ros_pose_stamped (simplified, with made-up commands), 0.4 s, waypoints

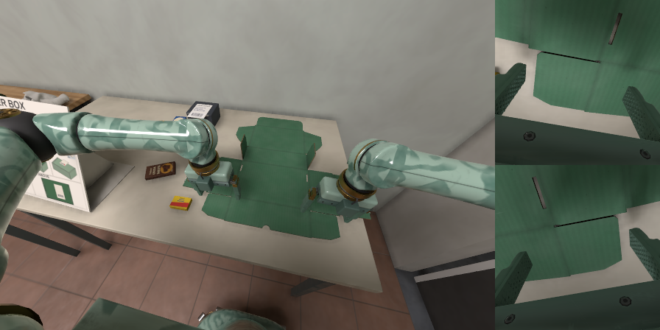R 444 -150 43, 0 10 -99, 1 -99 -10, 110. L 442 156 43, 1 -11 -99, 1 -99 11, 109. Base. Head 12 48. Camera 198 16 466, 65 14 -74, 21 -98 0
right_pose: {position: {x: 0.4438, y: -0.1503, z: 0.0426}, orientation: {x: -0.999, y: -0.004, z: -0.002, w: 0.051}}
right_gripper: {position: 0.1100}
left_pose: {position: {x: 0.4421, y: 0.1555, z: 0.0429}, orientation: {x: 0.998, y: 0.004, z: 0.006, w: 0.056}}
left_gripper: {position: 0.1093}
base: {forward: 0.0000, left: 0.0000, turn_left: 0.000}
head: {pan: 0.209, tilt: 0.838}

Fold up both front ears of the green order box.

right_pose: {position: {x: 0.4307, y: -0.1536, z: 0.0145}, orientation: {x: -0.999, y: -0.006, z: 0.003, w: 0.048}}
left_pose: {position: {x: 0.4278, y: 0.1580, z: 0.0144}, orientation: {x: 0.999, y: 0.004, z: 0.001, w: 0.053}}
base: {forward: -0.0003, left: -0.0001, turn_left: 0.000}
head: {pan: 0.205, tilt: 0.838}
